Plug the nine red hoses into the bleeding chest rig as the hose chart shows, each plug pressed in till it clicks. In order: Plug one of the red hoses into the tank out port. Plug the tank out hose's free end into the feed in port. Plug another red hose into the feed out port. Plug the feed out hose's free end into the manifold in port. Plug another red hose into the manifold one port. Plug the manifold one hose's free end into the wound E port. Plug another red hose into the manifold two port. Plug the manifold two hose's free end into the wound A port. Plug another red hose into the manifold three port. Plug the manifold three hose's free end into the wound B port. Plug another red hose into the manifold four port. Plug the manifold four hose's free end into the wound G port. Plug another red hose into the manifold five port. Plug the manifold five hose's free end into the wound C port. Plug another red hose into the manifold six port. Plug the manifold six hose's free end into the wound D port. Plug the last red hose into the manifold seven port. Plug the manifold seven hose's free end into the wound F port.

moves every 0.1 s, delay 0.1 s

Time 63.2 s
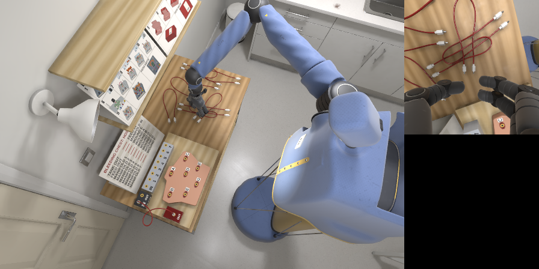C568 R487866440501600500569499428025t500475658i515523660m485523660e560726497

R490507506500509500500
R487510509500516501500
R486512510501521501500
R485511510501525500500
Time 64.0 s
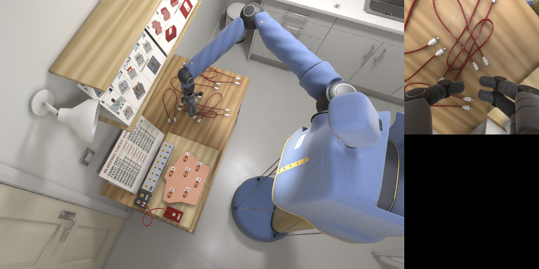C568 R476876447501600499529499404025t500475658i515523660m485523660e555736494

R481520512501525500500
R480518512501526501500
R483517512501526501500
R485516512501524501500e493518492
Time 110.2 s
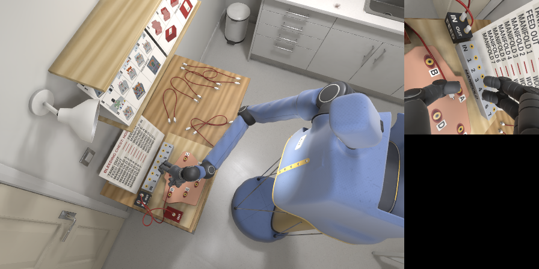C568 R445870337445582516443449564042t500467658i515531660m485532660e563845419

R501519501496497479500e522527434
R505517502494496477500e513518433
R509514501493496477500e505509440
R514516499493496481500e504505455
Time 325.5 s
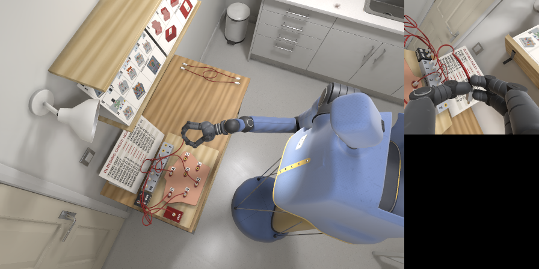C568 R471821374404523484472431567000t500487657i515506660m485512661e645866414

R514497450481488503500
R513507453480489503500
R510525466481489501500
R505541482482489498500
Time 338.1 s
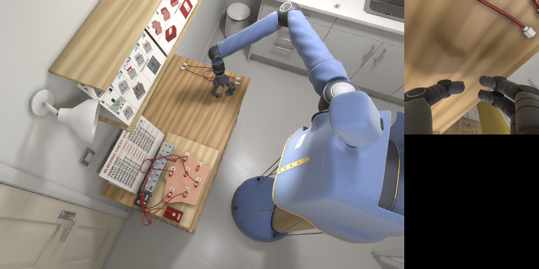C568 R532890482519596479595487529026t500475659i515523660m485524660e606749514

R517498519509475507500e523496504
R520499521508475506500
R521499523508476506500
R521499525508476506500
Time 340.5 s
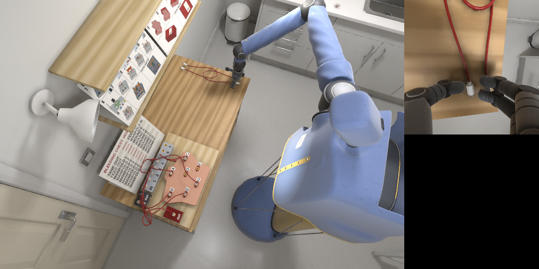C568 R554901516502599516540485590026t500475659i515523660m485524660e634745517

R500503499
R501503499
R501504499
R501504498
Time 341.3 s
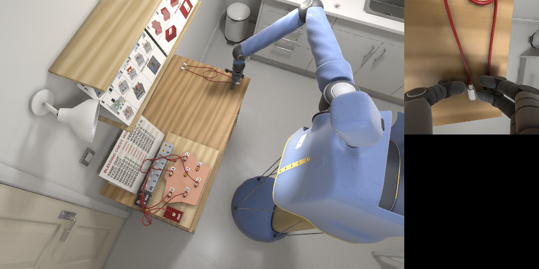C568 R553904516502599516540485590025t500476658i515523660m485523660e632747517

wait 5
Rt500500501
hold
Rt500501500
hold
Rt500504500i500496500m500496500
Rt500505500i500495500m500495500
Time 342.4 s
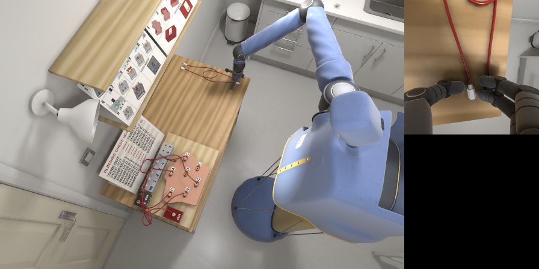C568 R553904516502599516540485590026t500475659i515523660m485524660e633747517

Ri500495500m500495500
Rt500503500i500495500m500495500
Rt500503500i500495500m500495500
Rt500503500i500495500m500495500
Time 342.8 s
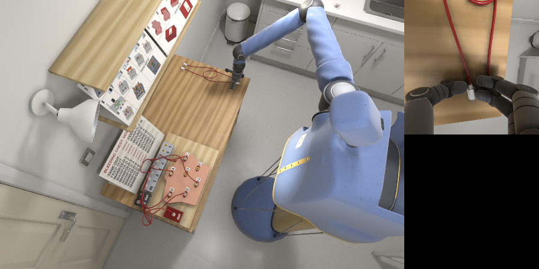C568 R553904516502599516540485590015t500480659i515518660m485518660e633747517

Rt500504500i500495500m500495500
Rt500499500i500495500m500499500
Ri500495500m500501500
Ri500495500
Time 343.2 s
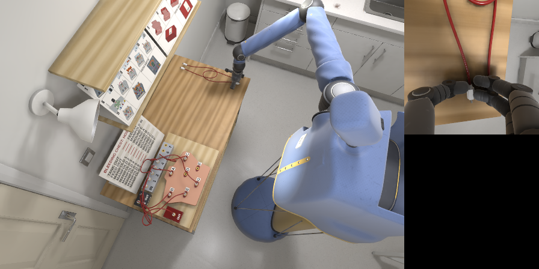C568 R553904516502599516540485590008t500483659i515512660m485514661e633747517

Rt500505497i500498498m500496498
Rt500510495i500496496m500492496
Rt500508496i500497497m500493497
Rt500505498i500499499
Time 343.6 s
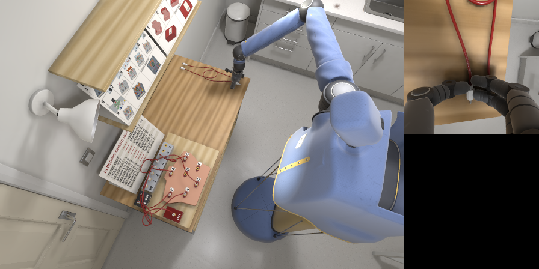C568 R553904516502599516540485590003t500484658i515507659m485513659e633747517

R501499499m500495499
hold
Ri500498500
Rt500506497i500498499m500494498
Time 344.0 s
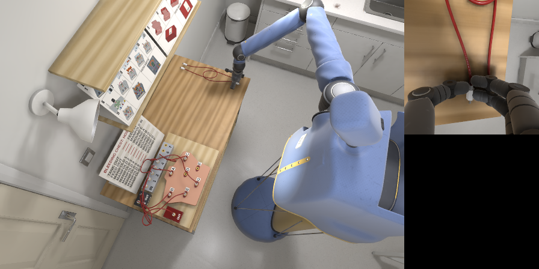C568 R553904516502599516540485590003t500485658i515508658m485513659e633747517

R500500499i500498499m500495498
hold
Rt500507497i500497499m500493498
Rt500508496i500496498
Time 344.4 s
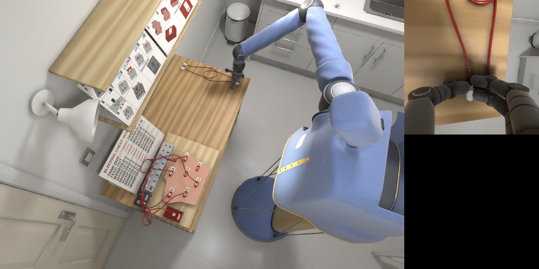C568 R553904516502599516540485590003t500485658i515507659m485513659e632747517

R501499499t500509495i500495497m500491497
R501497499t500510494i500494497m500490496
R501495499t500512493i500493496m500489495
R501492499t500511494i500494497m500490496
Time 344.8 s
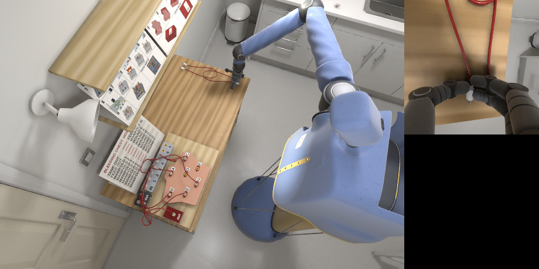C568 R553904516502599516540485590002t500485659i515506659m485513660e633747517

R500490498t500508496i500498499m500492498
R500489498t500506497m500493498
R500490499t500507496i500498499
R500493499
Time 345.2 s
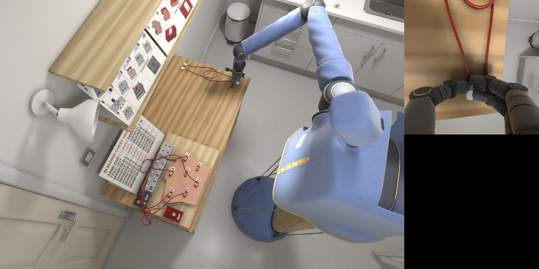C568 R554901516502599516540485590001t500485660i515506659m485512661e634745517

hold
hold
hold
R500496499
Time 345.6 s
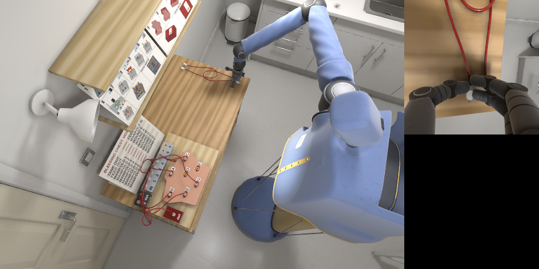C568 R553899516502599516540485590001t500485660i515506659m485512661e635745517

R500493498
R500486498
R498479498
R490472496500501499500
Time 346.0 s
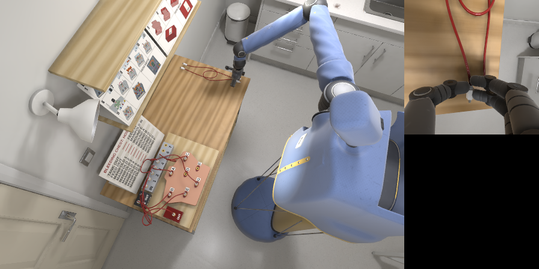C568 R553897516502599516540485590001t500485660i515506659m485512661e636744517

R481466493500503499500
R471461489499507499500t500509495i500496498m500492497
R465459485498512498500t500510494m500491496e470489501
R461460481498516498500t500511493i500494497m500490495e462489500
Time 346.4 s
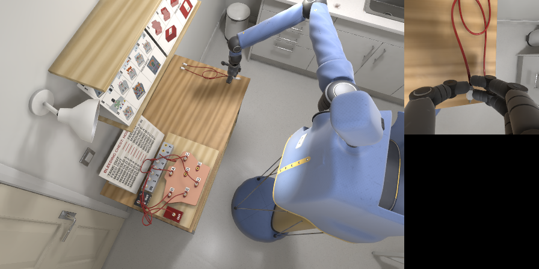C568 R544881513503599514547486587001t500485660i515506659m485512661e634741518

R462463479497518498500t500512492i500493496m500489494e459493498
R463464477496519498500t500513492m500488494e461494497
R464464476497519499500t500514491i500493495m500487494e464492497
R464464474497520499500
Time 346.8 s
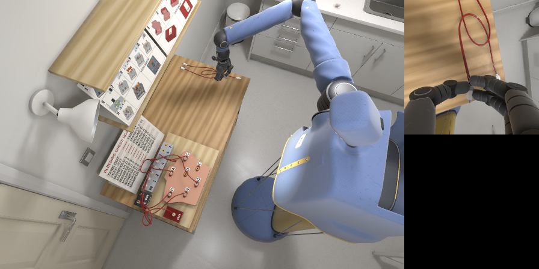C568 R527865504508599508569489572000t500485660i515505659m485512661e619736517

R466464473497519499500e465487495
R465462473497518500500e465471493
R467463473498518500500e465461492
R470461474498519501500e471463491
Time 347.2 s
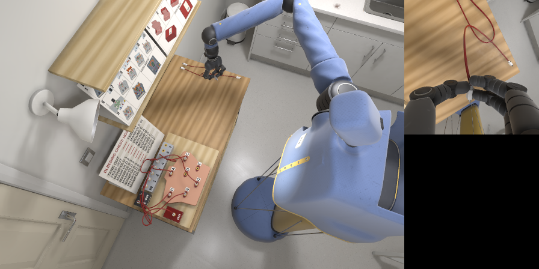C568 R512850492510600501586491550000t500486660i515505659m485512661e604728515

R471457474499519501500e476464491
R475456476500518501500e482471492
R478454477501518502500e484472491
R483453479501518502500e489468491
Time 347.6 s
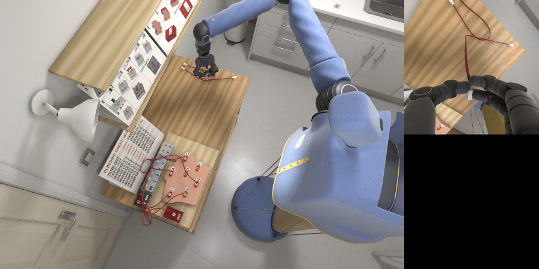C568 R500831481507600498597493523000t500486660i515505659m485512661e593712511

R486451480502518501500e491472492
R489449481503518501500e494477493
R492448482504518501500e495478493
R494446484505518501500e495477492
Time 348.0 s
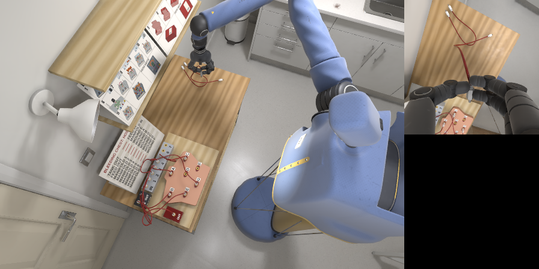C568 R494810474504600500600496495000t500486660i515505659m485512661e590699507

R497445485506518501500e494473490
R499445485505515500500e494464486
R499445485504512500500e495454481
R499451486503508500500e498452479
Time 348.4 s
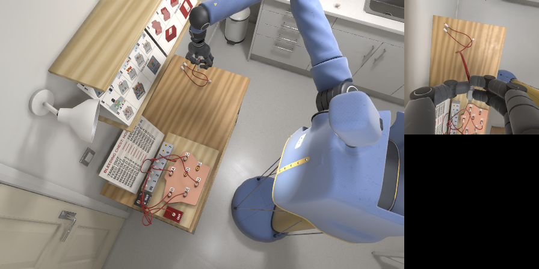C568 R492787468503600507595499470000t500486660i515505659m485512661e589685503

R499461489e499456479
R499475494500501499500i500494496m500488494e500468484
R500486497t500510494i500497498m500491496e500481490
R501494498t500508495i500498499m500492497
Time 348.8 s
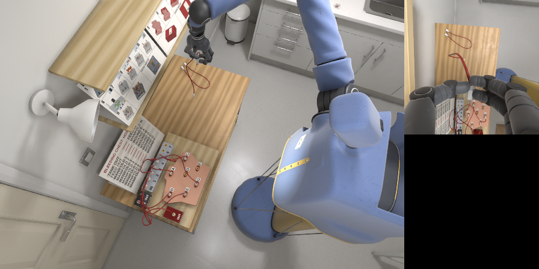C568 R492772464503600508594500465000t500486660i515505659m485512661e589666494

hold
hold
Rt500508495
hold
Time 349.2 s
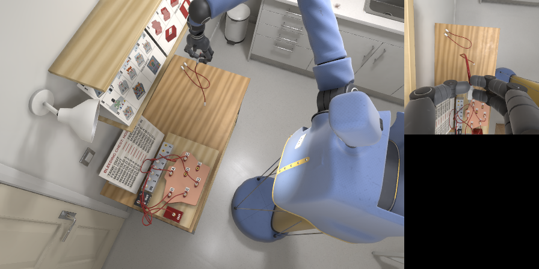C568 R492772465503600508594500465001t500485660i515506660m485512661e589664493

hold
R500498497
hold
hold
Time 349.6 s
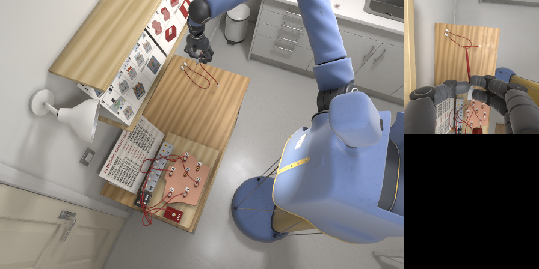C568 R492772464503600508594500465001t500485660i515506660m485512661e589664493

hold
hold
hold
hold
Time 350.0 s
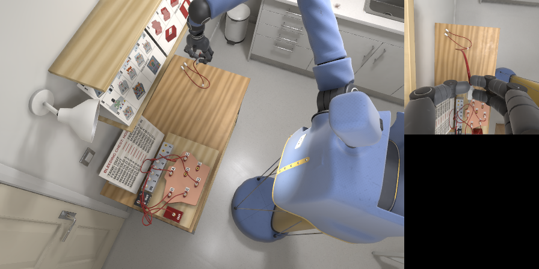C568 R492772464503600508594500465001t500485660i515506660m485512661e589664493

hold
hold
hold
hold
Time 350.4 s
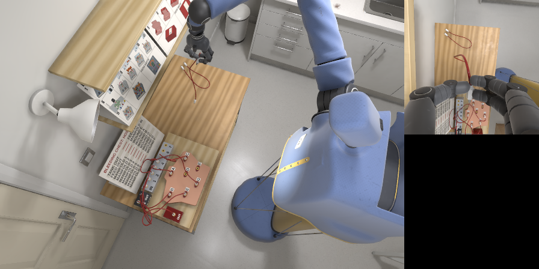C568 R492772464503600508594500465001t500485660i515506660m485512661e589664493

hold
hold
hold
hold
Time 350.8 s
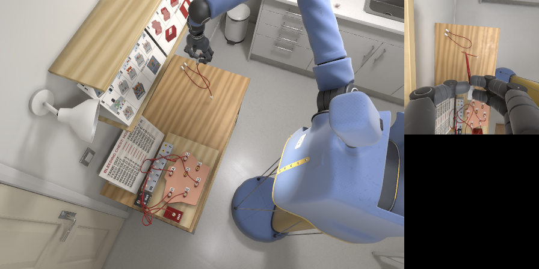C568 R492772464503600508594500465001t500485660i515506660m485512661e589664493

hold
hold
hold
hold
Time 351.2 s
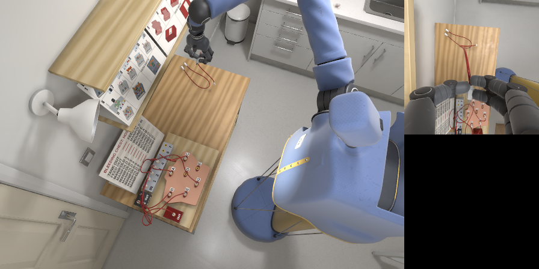C568 R492772464503600508594500465001t500485660i515506660m485512661e589664493

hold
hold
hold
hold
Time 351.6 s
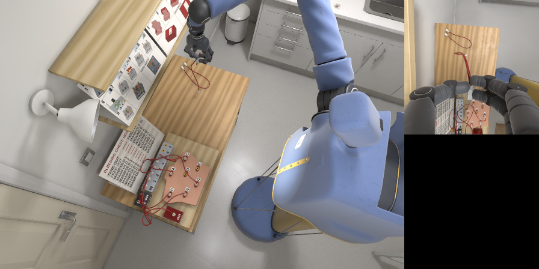C568 R492772464503600508594500465001t500485660i515506660m485512661e589664493

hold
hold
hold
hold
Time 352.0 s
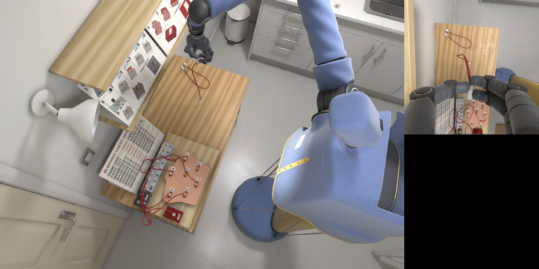C568 R492772464503600508594500465001t500485660i515506660m485512661e589664493

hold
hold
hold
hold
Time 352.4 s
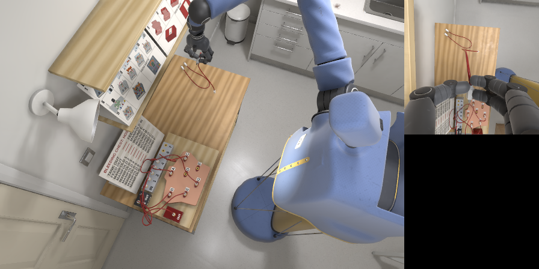C568 R492772464503600508594500465001t500485660i515506660m485512661e589664493

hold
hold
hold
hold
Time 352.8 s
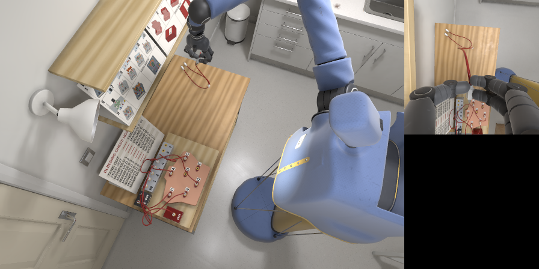C568 R492772464503600508594500465001t500485660i515506660m485512661e589664493

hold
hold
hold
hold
